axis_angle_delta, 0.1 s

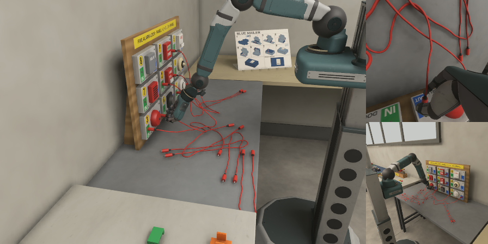R 680 152 879, 85 -30 -43, -11 71 -70, 12, tips 15 28 124, 15 66 126, 6 43 71. Base. Camera 155 1236 1442, 34 -83 -45, -93 -36 -4

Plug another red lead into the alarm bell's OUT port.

position: -0.1 0.0 -0.1; rotation: 0.40 0.83 -0.39 0.6; gripper: 1.1; thumb: 0.0 0.0 0.0; index: 0.0 -0.1 0.0; middle: 0.0 0.1 0.4
base: 0.0 0.0 0.0
